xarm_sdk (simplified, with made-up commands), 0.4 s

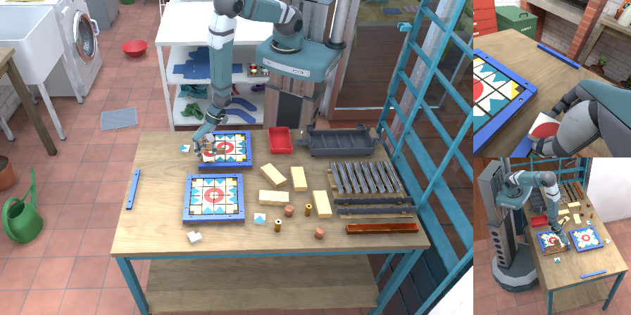R 516 -102 72, 18 36 -92, 65 -74 -16, 23, tips 15 18 125, 15 69 126, 7 45 64. Base. Camera 1339 546 1067, -61 -38 -70, -52 85 0
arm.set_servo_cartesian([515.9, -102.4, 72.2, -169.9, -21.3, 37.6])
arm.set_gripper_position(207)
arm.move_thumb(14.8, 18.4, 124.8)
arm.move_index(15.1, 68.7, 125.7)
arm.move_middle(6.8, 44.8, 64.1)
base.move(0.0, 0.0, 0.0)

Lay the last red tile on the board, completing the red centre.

arm.set_servo_cartesian([435.9, -97.7, 58.4, -166.0, -22.6, 28.4])
arm.set_gripper_position(70)
arm.move_thumb(15.3, 27.2, 123.7)
arm.move_index(16.1, 60.2, 123.9)
arm.move_middle(6.8, 44.8, 64.0)
base.move(0.1, 0.0, 0.0)
